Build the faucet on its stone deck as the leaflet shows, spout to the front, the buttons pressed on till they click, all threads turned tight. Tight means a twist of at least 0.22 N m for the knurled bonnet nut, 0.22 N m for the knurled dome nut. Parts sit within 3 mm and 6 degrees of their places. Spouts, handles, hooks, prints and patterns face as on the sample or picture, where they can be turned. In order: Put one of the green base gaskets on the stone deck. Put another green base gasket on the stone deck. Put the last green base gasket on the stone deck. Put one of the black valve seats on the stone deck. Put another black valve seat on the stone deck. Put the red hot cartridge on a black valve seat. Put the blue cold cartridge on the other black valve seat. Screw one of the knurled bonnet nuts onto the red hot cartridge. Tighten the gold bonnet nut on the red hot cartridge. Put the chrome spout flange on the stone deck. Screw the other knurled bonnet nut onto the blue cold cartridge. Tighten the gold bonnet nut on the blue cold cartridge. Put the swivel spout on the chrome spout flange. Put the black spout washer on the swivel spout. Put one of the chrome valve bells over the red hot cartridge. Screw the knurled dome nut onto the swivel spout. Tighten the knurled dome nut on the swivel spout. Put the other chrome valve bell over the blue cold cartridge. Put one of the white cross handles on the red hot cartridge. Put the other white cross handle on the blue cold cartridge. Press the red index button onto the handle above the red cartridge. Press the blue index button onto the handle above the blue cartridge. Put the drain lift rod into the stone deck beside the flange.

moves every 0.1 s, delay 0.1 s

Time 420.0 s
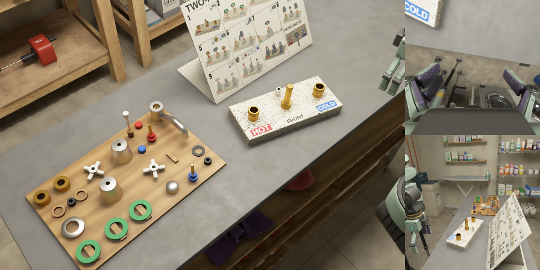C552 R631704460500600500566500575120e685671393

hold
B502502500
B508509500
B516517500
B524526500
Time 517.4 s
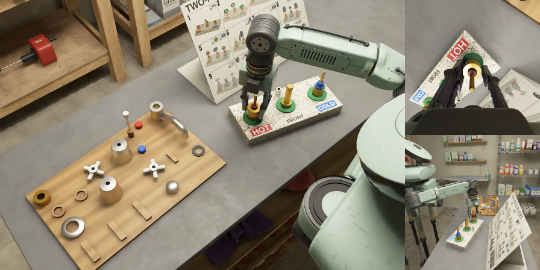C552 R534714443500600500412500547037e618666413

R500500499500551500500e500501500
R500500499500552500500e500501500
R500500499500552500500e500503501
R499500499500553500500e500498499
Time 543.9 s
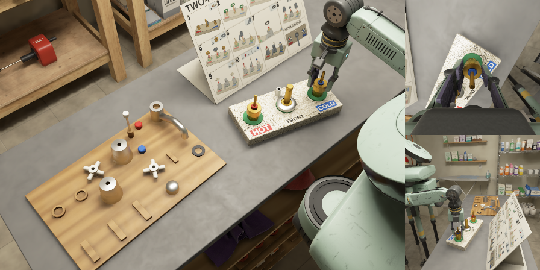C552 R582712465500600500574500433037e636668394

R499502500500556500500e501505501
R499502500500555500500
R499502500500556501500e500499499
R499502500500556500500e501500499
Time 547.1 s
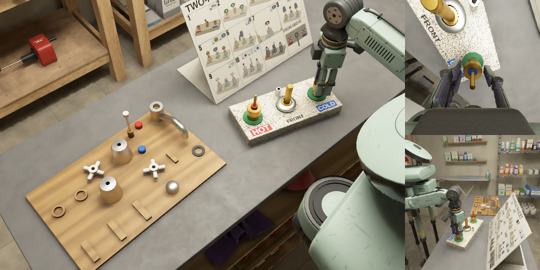C552 R582713465500600500489500599048e637674396

R500500500500447500481e501504501
R500500500500447500500e500498499
R500501500500451500500e500498499
R500500500500469500500
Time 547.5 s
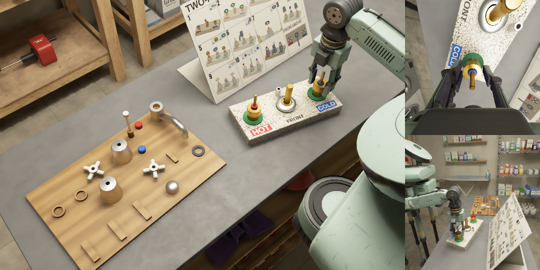C552 R582713465500600500423500563041e637675397

R500500500500489500500
hold
hold
hold
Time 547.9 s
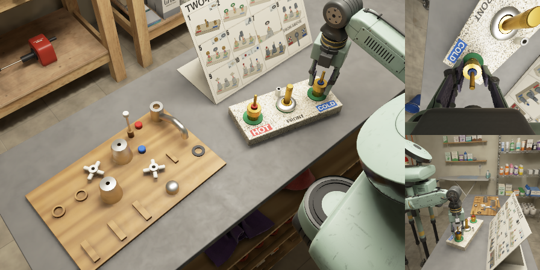C552 R582713465500600500412500548037e637675397

hold
R500500500500511500500
R500500500500523500500e499492497
R500500500500536500500
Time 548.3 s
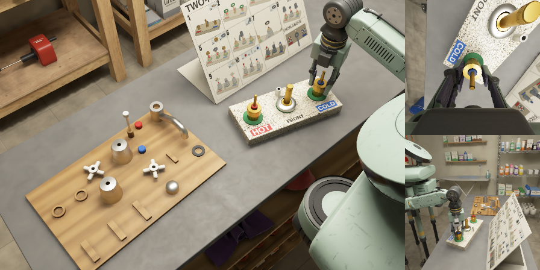C552 R582713465500600500418500557037e637675397

R500500499500546500500e498484493
R500500499500551500500
R500500499500553500500e500497498
R500500499500552500490
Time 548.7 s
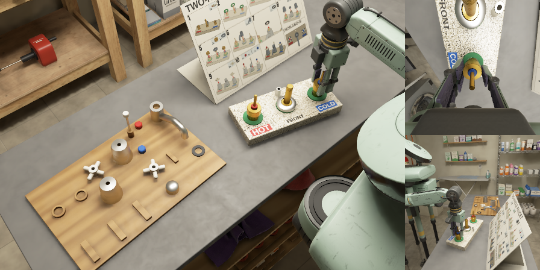C552 R582713465500600500480500598037e636669394

R500500499500553500500e500500499
R500500499500552500500e500499499
R500500499500552500500
R500500499500552500500e501502500
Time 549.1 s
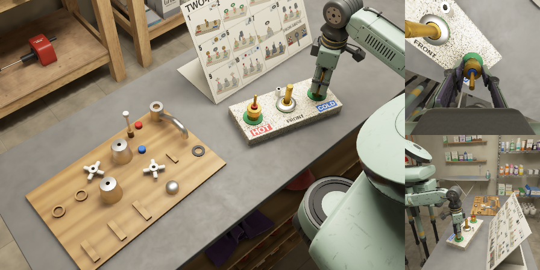C552 R582713465500600500545500589037e636669394

R500500499500552500500
R500500499500552500500e501504501
R500500499500553500500
R500500499500552500500e500501501
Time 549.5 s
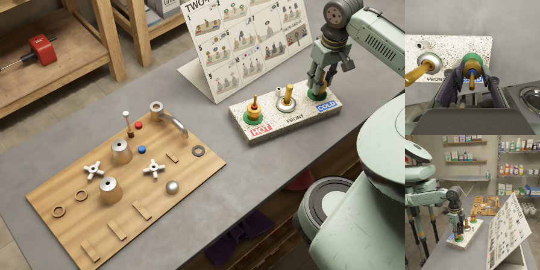C552 R582713465500600500594500533037e636669394

R500500499500552500500e500501501
R500500499500552500500
R500500499500552500500e500502501
R500500500500552500500
